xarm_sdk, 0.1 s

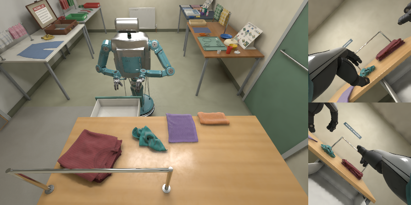R 437 -126 893, 77 6 -63, 63 5 77, 0, tips 65 96 80, 23 80 105, 5 84 111. L 482 78 927, 74 -9 -67, -66 8 -75, 54, tips 15 -12 125, 21 -81 125, 4 -82 125. Base. Camera 1473 217 1793, -70 1 -72, 2 100 -1
right.set_servo_cartesian([436.6, -125.6, 892.8, 129.4, 0.2, 94.7])
right.set_gripper_position(0)
right.move_thumb(64.6, 95.6, 79.6)
right.move_index(23.0, 80.1, 104.9)
right.move_middle(4.6, 83.9, 111.5)
left.set_servo_cartesian([482.1, 78.1, 927.3, -131.8, -0.1, -97.0])
left.set_gripper_position(482)
left.move_thumb(14.8, -12.1, 124.5)
left.move_index(21.5, -81.4, 125.4)
left.move_middle(3.9, -81.8, 125.4)
base.move(0.0, 0.0, 0.0)

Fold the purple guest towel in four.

right.set_servo_cartesian([461.6, -109.1, 905.9, 128.9, -0.3, 96.7])
right.move_thumb(63.9, 95.7, 79.4)
right.move_index(23.2, 80.0, 105.0)
left.set_servo_cartesian([481.5, 83.9, 922.7, -129.7, -0.4, -97.5])
left.set_gripper_position(485)
left.move_thumb(15.0, -12.5, 124.5)
left.move_middle(3.9, -82.0, 125.5)
